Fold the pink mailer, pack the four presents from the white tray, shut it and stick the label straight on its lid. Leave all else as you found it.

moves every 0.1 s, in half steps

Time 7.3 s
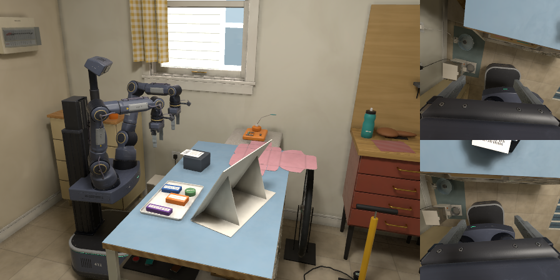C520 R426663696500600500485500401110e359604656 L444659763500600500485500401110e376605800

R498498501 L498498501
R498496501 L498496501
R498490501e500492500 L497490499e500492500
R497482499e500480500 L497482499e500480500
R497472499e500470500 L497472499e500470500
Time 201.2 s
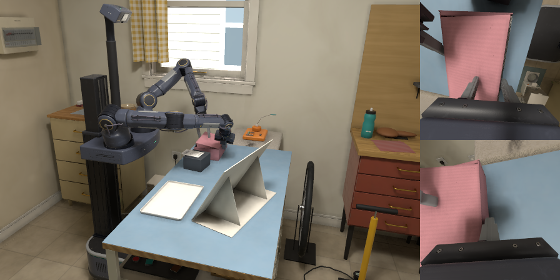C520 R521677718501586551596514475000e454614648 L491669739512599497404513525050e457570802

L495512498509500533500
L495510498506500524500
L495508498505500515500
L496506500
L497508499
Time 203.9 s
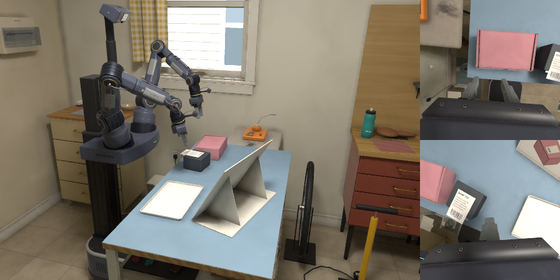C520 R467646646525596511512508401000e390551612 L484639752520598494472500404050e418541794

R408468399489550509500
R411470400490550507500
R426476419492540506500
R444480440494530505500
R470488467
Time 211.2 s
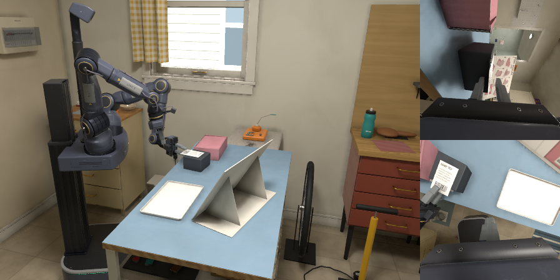C520 R443640634521598503512500401000e369539608 L466670684579510440508401493018e427591745

hold
hold
hold
hold
L498474501505500511500
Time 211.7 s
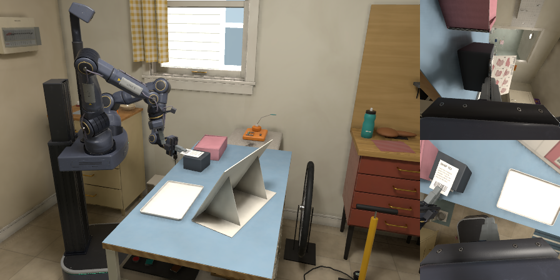C520 R443640634521598503512500401000e369539608 L466670684579510440508401494000e427591746

L498446501509500520500
L498424501509500520500
R501498508 L497422503505500515500
R529502544501494497500 L507412516e438408524
R558506584501488493500 L518402531502498504500
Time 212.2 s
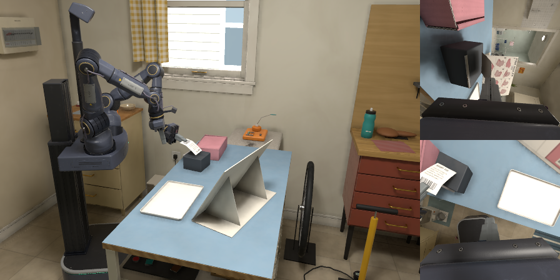C520 R443640635521598503512500401000e372541607 L466655685577524441521403488000e415567750

R575508609502486490500 L531402550502496504500
R576508610502486490500 L540416565502494504500
R574508609504486489500 L550442581502490505500
R576508610504486489500 L558464594503488507500
R576506610504486489500 L561486602501486508500
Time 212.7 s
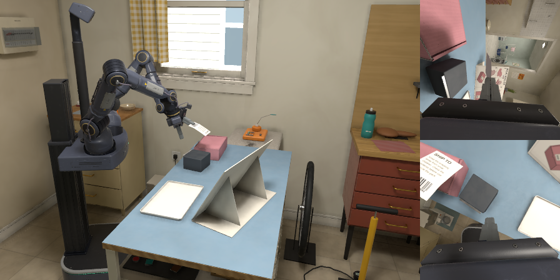C520 R465642665528596509525501403000e400551608 L478635702579529447526404487000e399553763

R577506612502486490500 L564498603501488508500
R575508609502486490500e587552557 L560518598503488507500
R575508607504486489500 L556536591503488507500
R577508608504486489500 L545566576502490505500e539548522
R577506608504486489500 L534582557502494504500e549558515
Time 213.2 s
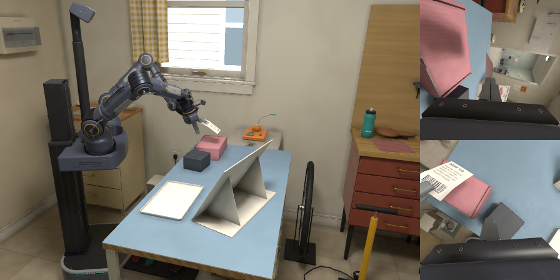C520 R485645693534593515537501407000e422564624 L494642726582535456534407489000e401560773

R575506609504486489500 L522580538502496504500
R575506607504486489500 L513560525
R575506607504486489500 L505532511
R575506602504486489500
R563504586502488490500 L497498499
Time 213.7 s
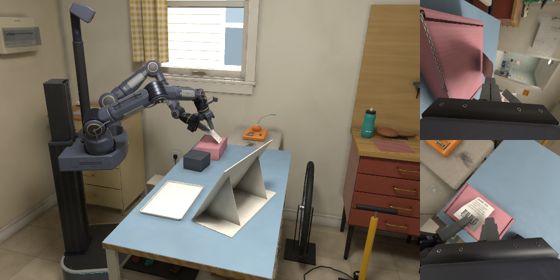C520 R505647721538590522549501413000e434580647 L498655732583537457535407489000e408569776

R542502560503492492500
R523498531
hold
hold
hold
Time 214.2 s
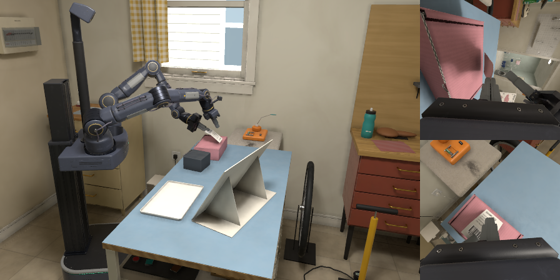C520 R511648729540588524552500414000e436586656 L498655732583537457536407489000e408569776

hold
hold
L493520499
R497502499 L486540502
R499530498 L480550505
